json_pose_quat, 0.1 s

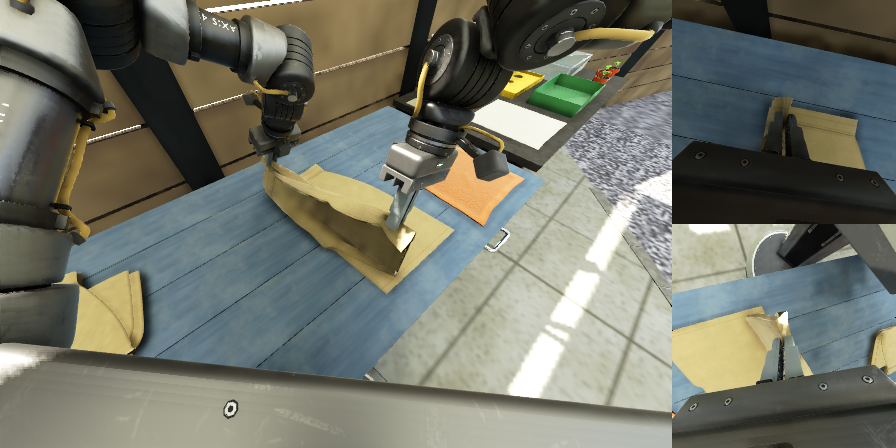R 364 -71 1027, -28 17 -95, -66 68 32, 4. L 626 230 938, 27 39 -88, 70 -70 -9, 6. Base. Head 5 52. Camera 125 7 1313, 61 5 -79, 9 -100 0
{"right": {"position": [0.364, -0.071, 1.027], "rotation": [0.096, 0.379, -0.910, -0.135], "gripper": 0.004}, "left": {"position": [0.626, 0.230, 0.938], "rotation": [0.134, -0.900, -0.361, -0.205], "gripper": 0.006}, "base": [0.000, 0.000, 0.000], "head": [0.087, 0.908]}

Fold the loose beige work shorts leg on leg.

{"right": {"position": [0.352, -0.060, 1.032], "rotation": [0.095, 0.382, -0.910, -0.132], "gripper": 0.006}, "left": {"position": [0.620, 0.236, 0.941], "rotation": [0.135, -0.900, -0.361, -0.205], "gripper": 0.007}}
